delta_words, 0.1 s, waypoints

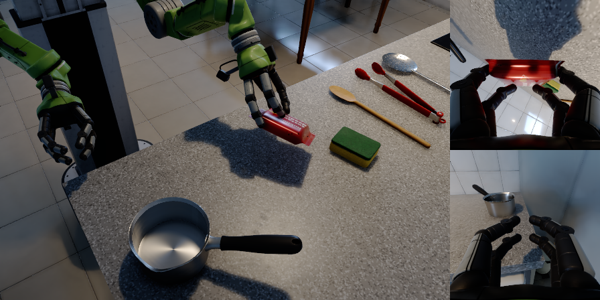R -300 516 500, 43 18 -88, -90 -2 -44, 13, tips 18 -15 146, 18 14 147, -18 15 147, -18 -14 147. L 113 504 605, 41 71 -58, 38 45 81, 102, tips 19 58 146, 18 -60 147, -18 -22 145, -18 22 145. Camera 601, 0 72 70, 100 -1 0

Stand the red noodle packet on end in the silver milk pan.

R right 0 close 1t500500500i500500500m500500500r500499499 L left 54 up 36 near 65 tipnear 20 ccw 34 tipleft 28 close 15t500474500i500540498m500500500r500501500
